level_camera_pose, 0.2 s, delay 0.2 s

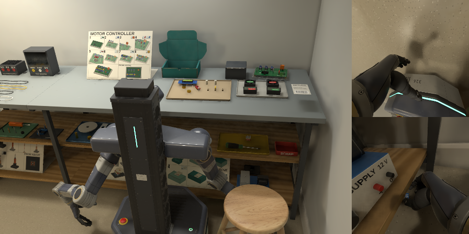R 492 1520 1422, 5 70 71, 100 0 -6, 16, tips 15 25 124, 15 69 126, 6 44 74, -10 40 66, -22 39 60. L -576 1378 1311, 92 38 8, 32 -85 42, 96, tips 15 12 123, 21 -106 124, 4 -106 125, -13 -107 122, -28 -104 102. Base. Camera 1545, -3 50 87, 100 6 0
R623880605505570571600500494016t500500500i500500500m500500500r500500500l500500500 L356845578592538508532415542096t500500500i500500500m500500500r500500500l500500500 B500500500

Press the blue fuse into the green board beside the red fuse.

R623881606503571571600500495016m500500501l500500499
